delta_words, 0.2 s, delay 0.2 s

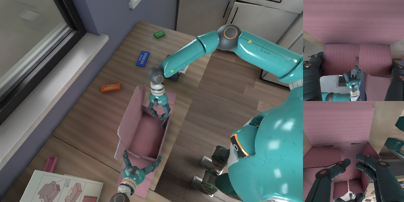R 7 766 324, 4 93 -37, 95 -14 -27, 12, tips 0 -16 145, 12 15 147, -12 13 147. L -70 781 141, 28 54 80, -94 -2 35, 126, tips 0 91 135, 12 -75 146, -12 -75 145. Base. Camera 824, -4 88 47, 100 4 0

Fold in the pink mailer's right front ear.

R left 4 up 49 away 26 tipaway 1 tipleft 4 open 45t500478500i500520500m500523499 L right 1 down 4 away 1 tipaway 0t500478511i500524507m500519506 B500500500
